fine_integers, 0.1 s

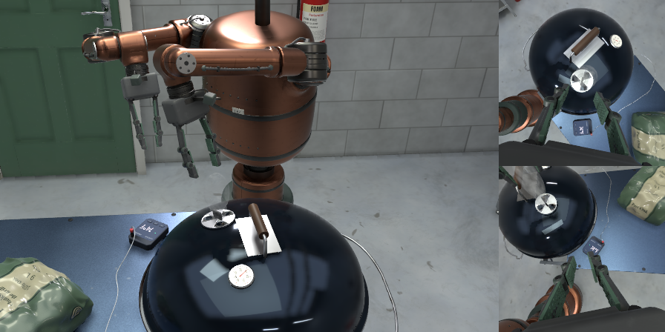R 602 80 273, 23 44 -87, 88 -47 0, 30. L 643 322 322, 0 36 -93, 99 -13 -5, 60. Camera 1501 1157 1126, -65 -52 -56, -64 77 2
60246,7968,27311,-24060,-14379,-6361,2973,64288,32203,32194,-21458,-18744,-3471,5999

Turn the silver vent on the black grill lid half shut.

done
